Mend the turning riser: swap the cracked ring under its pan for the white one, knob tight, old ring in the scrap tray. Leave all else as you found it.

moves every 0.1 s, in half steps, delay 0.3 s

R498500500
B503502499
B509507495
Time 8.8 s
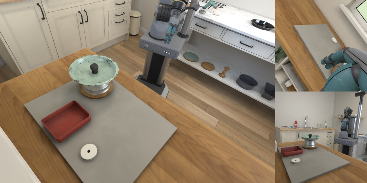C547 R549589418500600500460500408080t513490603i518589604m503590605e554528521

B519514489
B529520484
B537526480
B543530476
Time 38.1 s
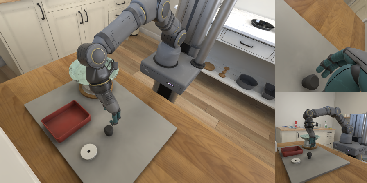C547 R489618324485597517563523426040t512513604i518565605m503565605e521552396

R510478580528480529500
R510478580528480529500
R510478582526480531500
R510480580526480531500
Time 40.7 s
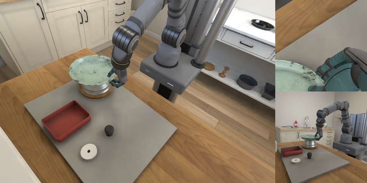C547 R485614363439568540557573463010t513526605i518549606m503549605e539534411

R498500501t501508498i499492497m501498499
Rt503526488i498481491m501493496
Rt506540474i497473483m501488492
Rt508543469i497472481m501488492
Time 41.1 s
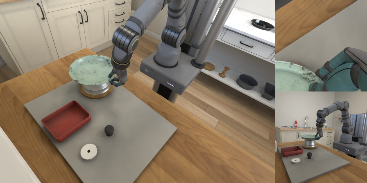C547 R485614363439568540557573463002t513529605i518545606m503544605e539534411

hold
R500496500i497474482
R500486500t507541470
R500474500
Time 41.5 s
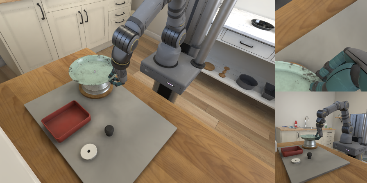C547 R485614363439568540557573463000t513531604i517540605m504542604e539534411

R500464500
R498460500
R498470500
hold
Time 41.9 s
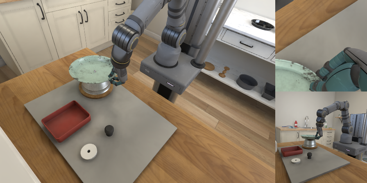C547 R485612363439569540558573463000t513531604i517541605m503542604e539533411

R500494500
R500496500501500502500
hold
hold
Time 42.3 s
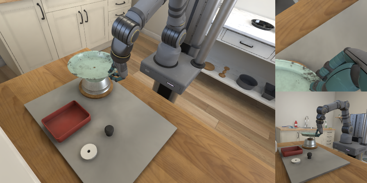C547 R485607363439569539558573463000t513531604i517540605m503542604e540533413

R513490480501506502500
R530482460501514502500
R549484431501522502500
R561494416501526502500
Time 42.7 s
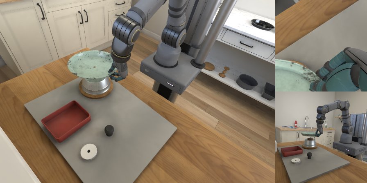C547 R485607363439568540557573463000t513531604i517541605m503542604e540533413

R569506405501528502500
R572514404501528502500
R572518404502528500500
R572522404500528500500
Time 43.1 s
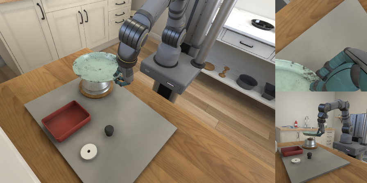C547 R493605353443567547552574457000t513531604i517540605m503542604e540535407

R567532407500530502500
R563546414501532502500
R549570431501532502500
R537592449501532502500
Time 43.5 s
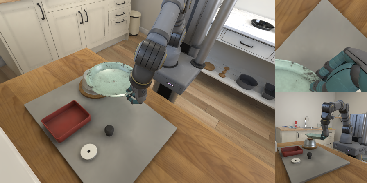C547 R506607336452567556544574450000t513531604i517541605m503541604e539543394

R520602468501530502500
R510600482500526500500t507541470i497474483
R504578491500518500500
R501554496
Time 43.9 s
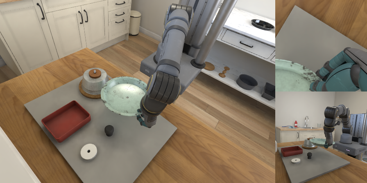C547 R516619323463566565533575443000t513531604i517541605m503541604e540556382

R500534500
R500526502
hold
R498506501
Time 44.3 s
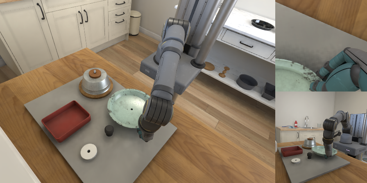C547 R518633321471566570525575439000t513531604i517541605m503542604e540564377

hold
hold
hold
hold
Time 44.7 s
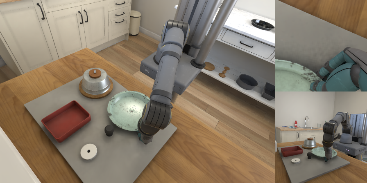C547 R518637321471566570525575439000t512532604i517541605m503542604e540565376

hold
R500498502
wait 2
R500498502495502497500t505535479i498480489m501490494e505486505
R499496504489502495500t501513495i499493497m500497498
R499494504478500491500t500499500i500501500m500501500
R499492506468500486500t500499500
